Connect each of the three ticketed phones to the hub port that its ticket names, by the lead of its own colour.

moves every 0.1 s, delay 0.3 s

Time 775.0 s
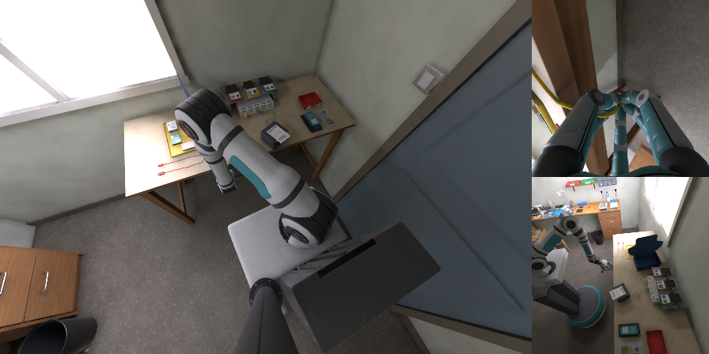C562 R442725370477579556442535427004t500490646i511497646m506508645r495508645l489496646e464574330

R502491499497500496500
R503490499497500495500m483472473r517472472l538509465
R503489499497500495500
R502487499497500496500
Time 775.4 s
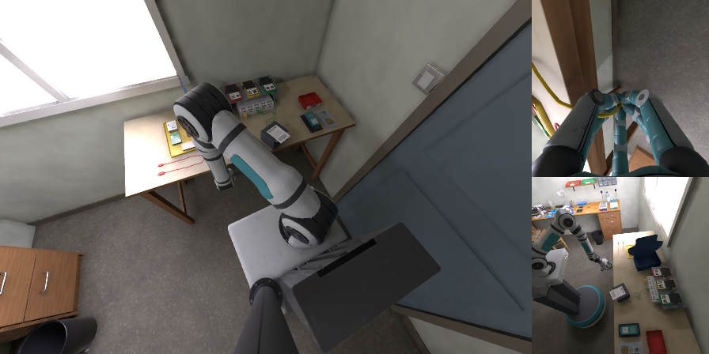C562 R443722369482583552444535425004t500490646i511497646m506508645r495508645l489496646e467568328

R502487500498500496500
R503486501498500495500
R504485502497500494500
R507484503496501493500
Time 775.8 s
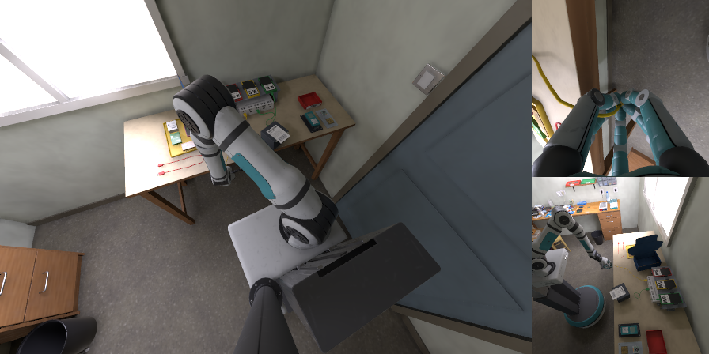C562 R444717369487586549446535423004t500490646i511497646m506508645r495508645l489496646e469564326

R510484504496502493500
R510485503494503494500
R508486501493503495500
R505487500492503497500
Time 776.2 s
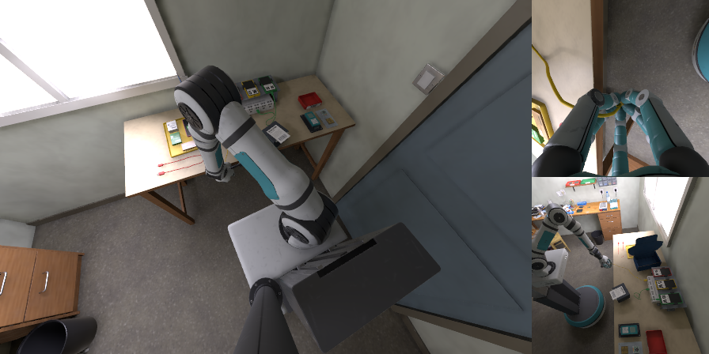C562 R446711370497590544449536422004t500490646i511497646m506508645r495508645l489496646e474557324

R503488499491503499500
R500488500491503501500t500527479i462510466m484473474r516472473l539508465
R496487503491504504500
R493485506492505506500
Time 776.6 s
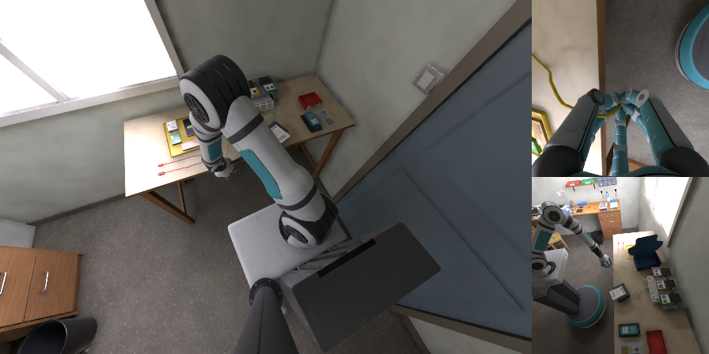C562 R448705370502594533447530421004t500490646i511497646m506508645r495508645l489496646e479553323

R496484510493507506500
R500484514493508504500
R506483515492508503500
R509483515491508502500
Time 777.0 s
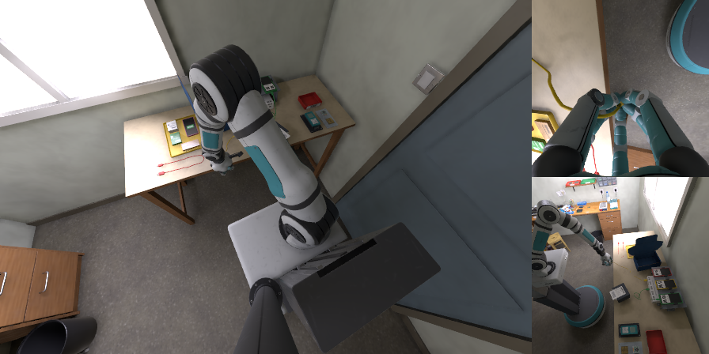C562 R446699373498597522439516422004t500490646i511497646m506508645r495508645l489496646e484549324

R510482513490509502500
R509482512489509503500
R508483511489510505500
R507484511489511507500t500526480i462509466r515472474l539508464
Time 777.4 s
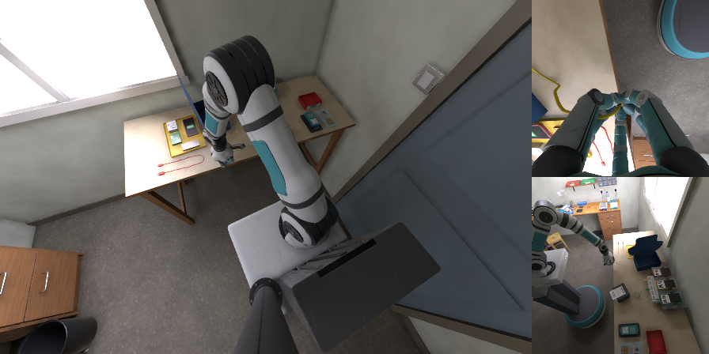C562 R448692379496599510429504429004t500490646i511497646m506508645r495508645l489496646e490547327

R506485512490512508500
R506486513492513508500
R507488514493514508500
R509490516493514508500
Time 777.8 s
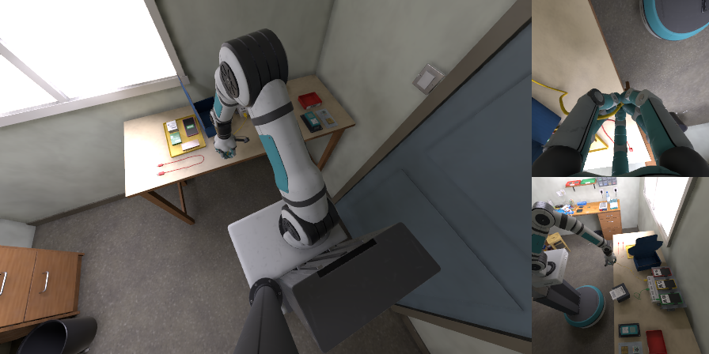C562 R450686384487599495419487442004t500490646i511496646m506508645r494508645l489496646e496547331

R510491517494514508500m485473475
R511491517495513508500
R511491517497512507500
R511492518498511506500
